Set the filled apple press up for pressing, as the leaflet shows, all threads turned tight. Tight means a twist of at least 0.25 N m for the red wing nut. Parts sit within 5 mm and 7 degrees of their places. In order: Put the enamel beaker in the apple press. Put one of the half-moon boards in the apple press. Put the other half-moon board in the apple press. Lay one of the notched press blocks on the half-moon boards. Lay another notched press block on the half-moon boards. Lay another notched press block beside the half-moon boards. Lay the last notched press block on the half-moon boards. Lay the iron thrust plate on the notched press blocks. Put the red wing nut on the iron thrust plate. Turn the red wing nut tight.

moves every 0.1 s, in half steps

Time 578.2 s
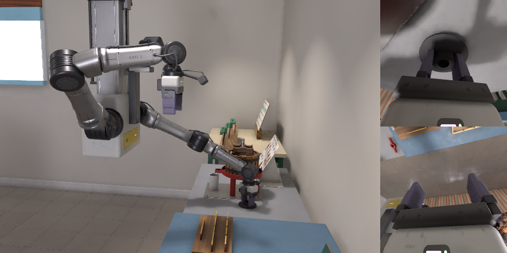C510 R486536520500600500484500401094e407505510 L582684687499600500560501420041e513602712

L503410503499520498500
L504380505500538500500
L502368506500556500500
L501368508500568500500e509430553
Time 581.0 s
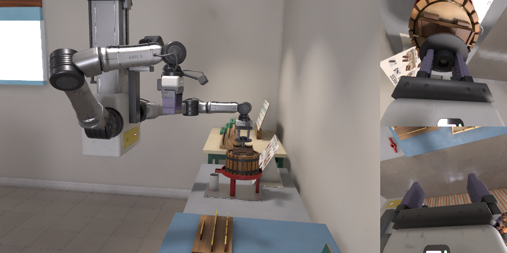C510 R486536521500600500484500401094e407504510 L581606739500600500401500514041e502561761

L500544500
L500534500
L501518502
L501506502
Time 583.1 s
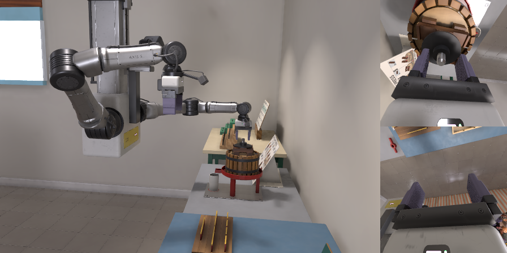C510 R487536521500600500484500401094e407504510 L578603736500600501401500513058e501560762

L443448413498478501500e489480511
L435464397498470501500
L430486393501468502500
L429506389501466502500
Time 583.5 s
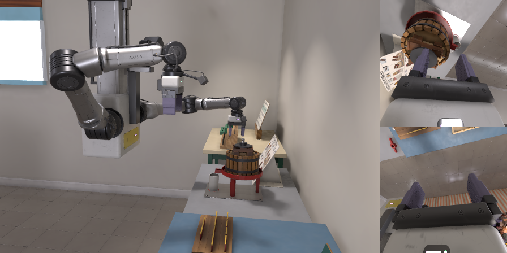C510 R486536521500600500484500401094e407504510 L565595715500600501400500494058e500558763

L429526389498466501500e512504486
Re502502499 L430542393498466501500e517512480
L435552397498466501500e523520473
L437560399498466501500
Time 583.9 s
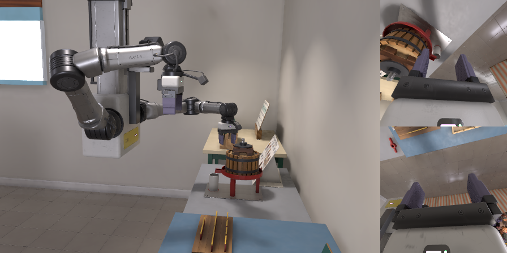C510 R486536521500600500484500401094e407505510 L550603692500600500405500468058e503560759

L439568402500466500500
L438574407501466502500
L440578410499466503500
L443580411498466501500
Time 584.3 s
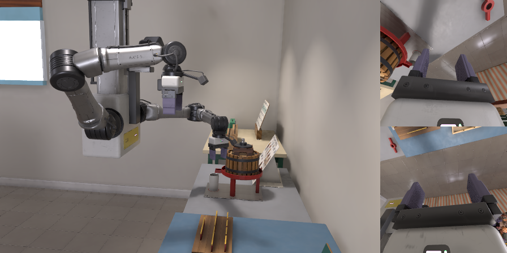C510 R486536521500600500484500401094e407505510 L536618671499600501417500445058e510569748

L446584414500466500500e527550436
L447588416500466500500e524552433
L448592420497466499500e518558429
L450594423497466499500
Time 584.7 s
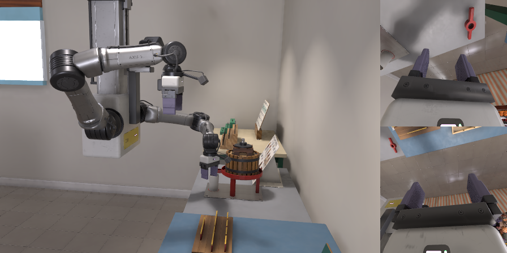C510 R487536521500600500484500401094e407505510 L525638652500600500434500425058e516580733

L451596425500466500500
L452598429500466500500
L457600436500466500500
L465588450500472500500
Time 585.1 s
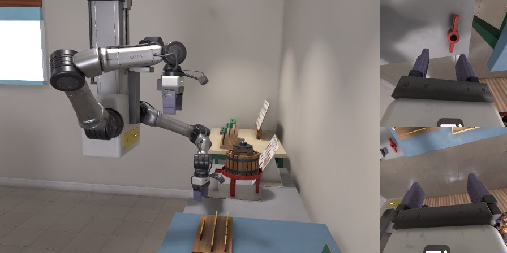C510 R486536521500600500484500401094e407505510 L514660637499600501455500411058e515597717

L478566468499480498500
L491542484499488498500
L498518494
Le502496499
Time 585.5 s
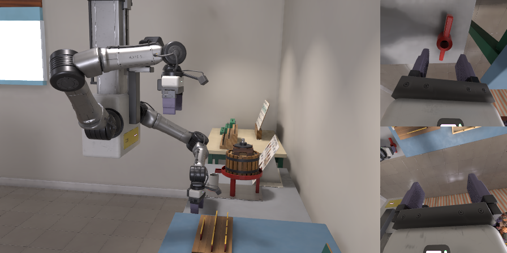C510 R486536521500600500484500401094e407505510 L511670632500600500465500407058e512605711

hold
hold
L506520499
L513542499500498500500
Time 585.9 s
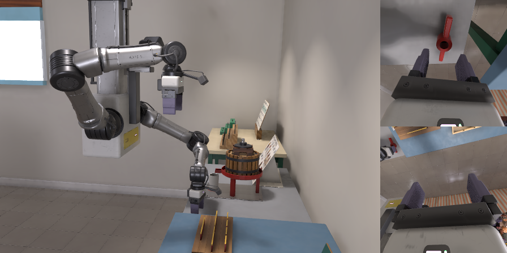C510 R487536521500600500484500401094e407505510 L512671632500600500464500407058e512604711

L514560496
L509564496
L504550498
L502528499500500500470
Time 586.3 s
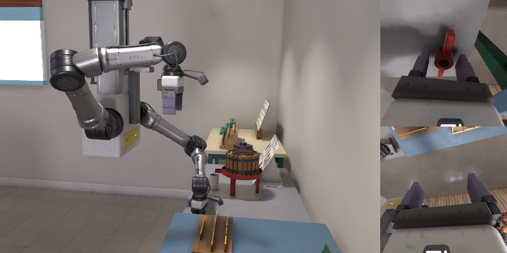C510 R486536521500600500484500401094e407505510 L514684631500600500465500406058e509610708

L502512499
L500506500
hold
hold
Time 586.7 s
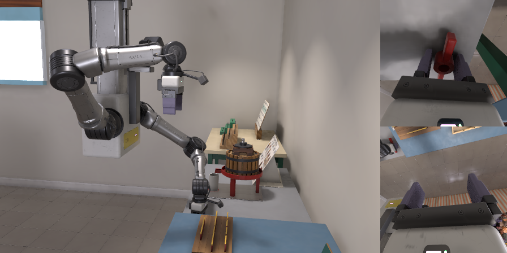C510 R486536521500600500484500401094e407505510 L514686631500600500465500406043e508611708

hold
hold
L504476505498500501490e510482509
L510452513498500501490
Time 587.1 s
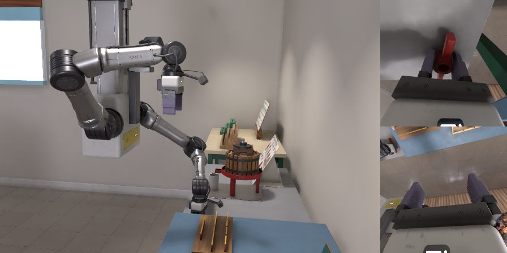C510 R486536520500600500484500401094e407505510 L514684631499600500465500406038e509610708

L526430537
L538414558
L545406574
L550404581e510432580
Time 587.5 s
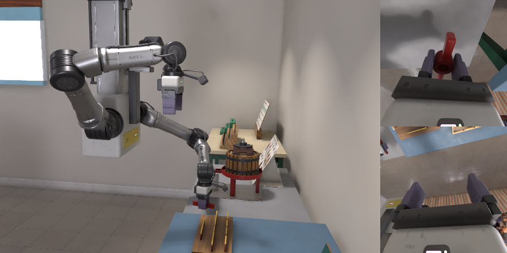C510 R486536521500600500484500401094e407505510 L521667643500600499465499406038e513599722

L551404583502498499500e504430581
L553404584502494499500e496434578
L554408586500476500500e487438577
L554410586500458500500
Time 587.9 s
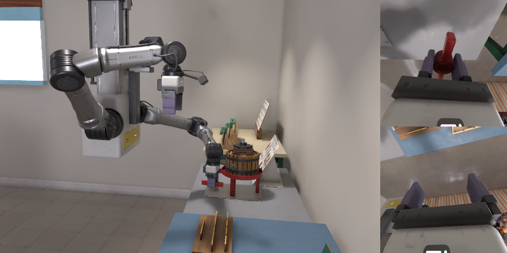C510 R486536521500600500484500401094e407505510 L532646661500600499473499404038e512585739

L555412588500446500500
L555414589500440500500
L556416591500438500500
L557418593500436500500
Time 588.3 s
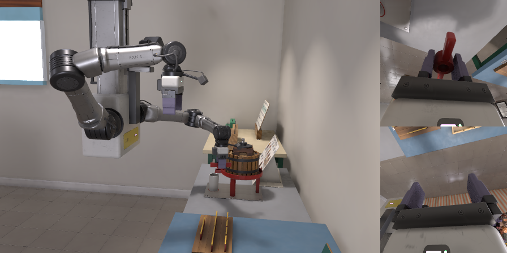C510 R486536521500600500484500401094e407505510 L544627681500600499517499401038e506575754

L560422594500438500500e476460541
L560428596500442500500e476462536
L562432600502456499500e481466528
L563438601502474499500e483472522
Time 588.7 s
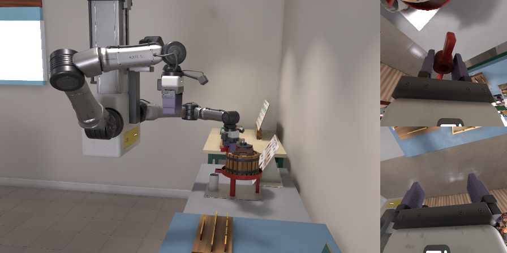C510 R486536521500600500484500401094e407504510 L558611703500600499556499417038e501567762

L564446605500488500500e487476516
L568452608e496478506
L569462610e504480498
L567472606e509482490
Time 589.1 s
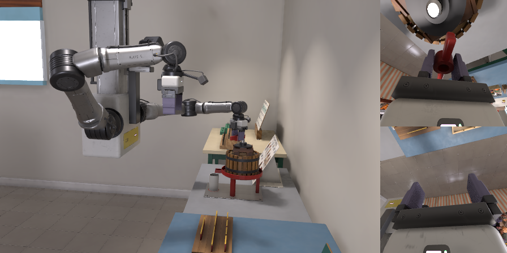C510 R486536521500600500484500401094e407505510 L572601726500600499561499421038e499562764

L553486584
L538492558
L520498531
hold
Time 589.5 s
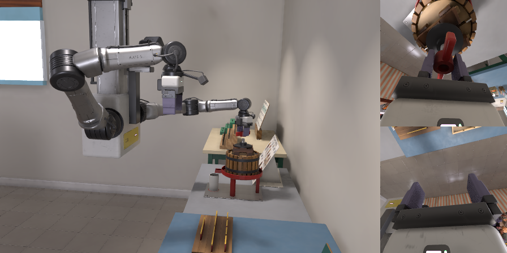C510 R486536521500600500484500401094e407505510 L580599741500600499561499420038e501561761

hold
hold
hold
hold
L502498499
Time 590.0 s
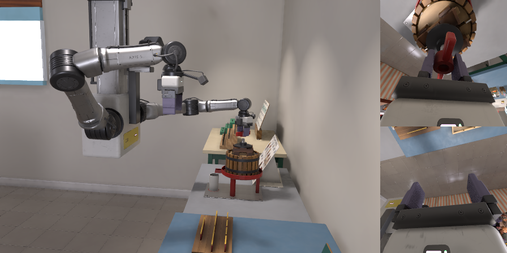C510 R486536521500600500484500401094e407505510 L580599740500600499560499420038e502561761

L504498498
hold
hold
hold
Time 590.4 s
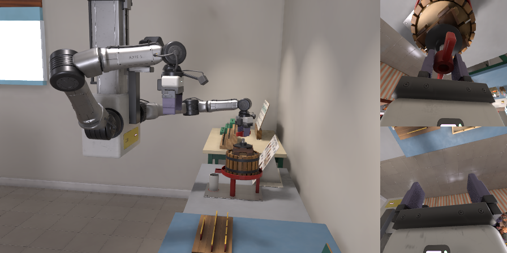C510 R486536521500600500484500401094e407505510 L581599740500600499560499420038e502561761

L500512500
L500524500503500501500
L500524500
L500514500
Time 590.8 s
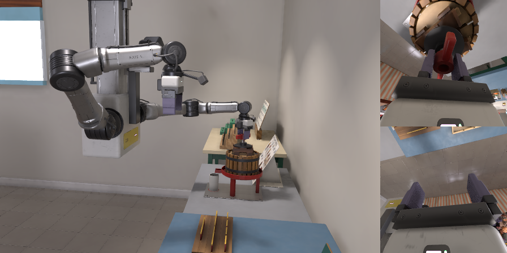C510 R486536520500600500484500401094e407505510 L581604740500600500560500420038e502563760

L500508500
hold
hold
L500502500500524500500
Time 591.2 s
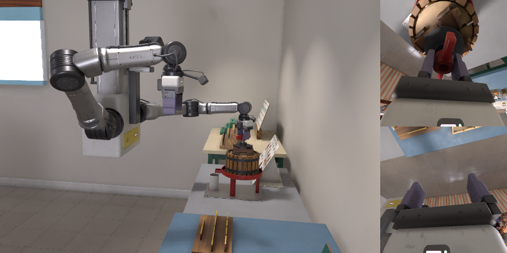C510 R487536521500600500484500401094e407505510 L581604740500600500558500419038e502563761

L500504500500552500500
L501504502500578500500
L501504502500598500500e498498501
L499504503500606500500
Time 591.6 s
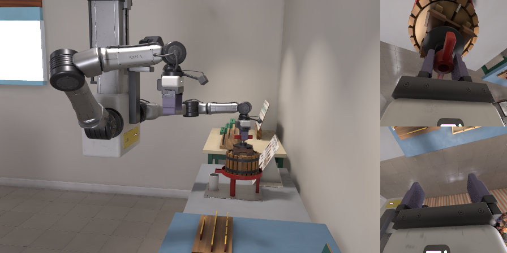C510 R486536520500600500484500401094e407504510 L581604740500600500499500400038e502563761

L499504503500608500500
L499504503500608500500
L499504503500606500500e501494502
L499504503500606500500
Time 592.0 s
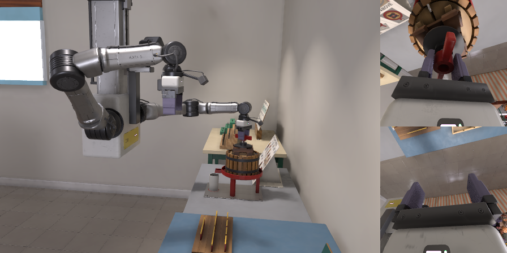C510 R487536520500600500484500401094e407505510 L581604740500600500427500432038e502563761

L500504504500608500500
L500504504500608500500
L502504504500608500500
L502504504500608500500e500494500
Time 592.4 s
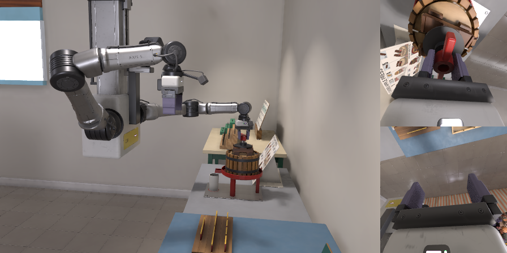C510 R486536520500600500484500401094e407505510 L581604740500600500400500507038e502563761

L502504504502606499500
L502504504502606499500
L502504504500604500500
L502504504500588500500
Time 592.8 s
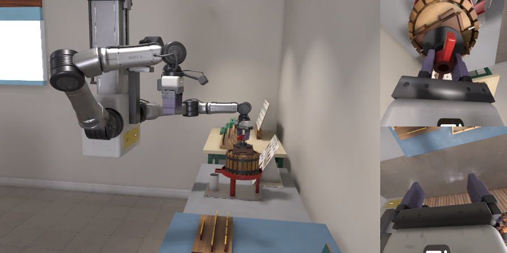C510 R486536520500600500484500401094e407505510 L580604740500600500434500575038e502563761

L503506503500566500510
L503506503502536499508
L503504503502512499500
hold
